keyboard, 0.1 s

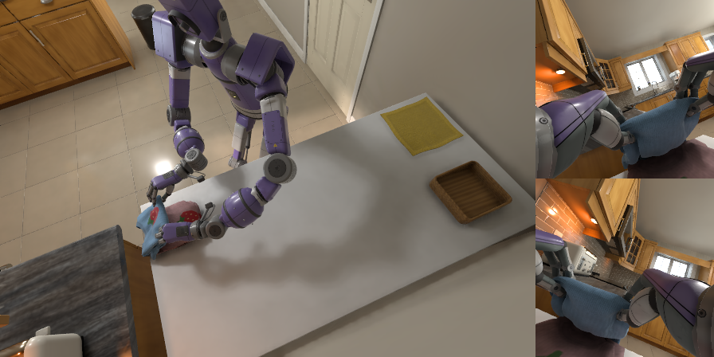R -508 900 394, -47 68 -56, -67 -69 -28, 2, tips 17 40 124, 21 58 127, 2 55 126, -13 48 121. L -460 900 273, -73 68 6, 67 70 27, 3, tips 19 -36 125, 21 -56 127, 4 -52 125, -13 -47 122. Base. Camera 1833, -8 88 47, 100 9 0

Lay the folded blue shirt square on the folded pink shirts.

R> x2 L> d1 x3
